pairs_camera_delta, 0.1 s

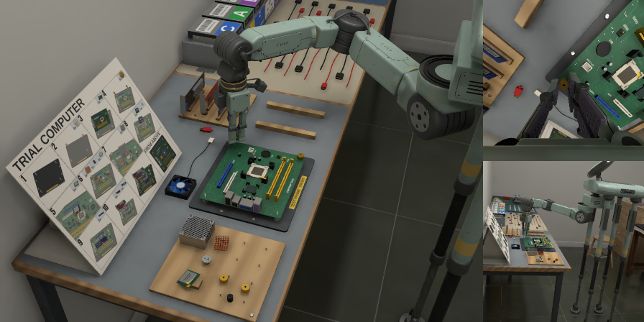R -18 -72 1433, 1 75 66, 39 60 -70, 15. Base. Camera 936, -1 -76 -65

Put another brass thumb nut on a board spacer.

position x=-1 y=+4 z=+3 grip=-15 | base forward=+0 left=+0 turn_left=+0.0
